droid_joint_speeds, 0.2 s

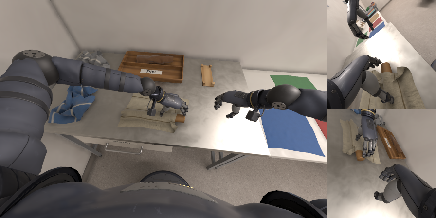R joints 106 71 -127 125 72 -33 15, 442 -229 983, 0 0 -100, 71 70 0, 44, tips 15 17 124, 21 76 126, 4 76 125, -12 77 121, -27 79 109. L joints 85 30 -114 103 88 -25 -13, 447 -14 916, 1 -7 -100, -12 99 -7, 96, tips 16 18 120, 21 -102 125, 4 -102 126, -13 -103 122, -28 -99 105. Torso joints 769. Base. Head 6 57. Camera 120 7 1466, 54 5 -84, 10 -100 0

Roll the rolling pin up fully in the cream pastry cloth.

[0.00, -0.01, 0.00, -0.01, 0.01, 0.00, 0.00, 0.54, 0.000, 0.000, 0.000, 0.000, 0.000, 0.000, 0.000, 0.000, 0.000, 0.000, 0.000, 0.000, 0.000, 0.000, 0.000, -0.02, -0.06, 0.01, -0.06, 0.04, -0.03, -0.06, 0.09, 0.005, -0.023, 0.013, 0.000, 0.000, 0.000, 0.000, 0.000, 0.000, 0.000, 0.000, 0.000, 0.000, 0.000, 0.000, 0.000, 0.000, 0.000, 0.00, 0.00, 0.00]
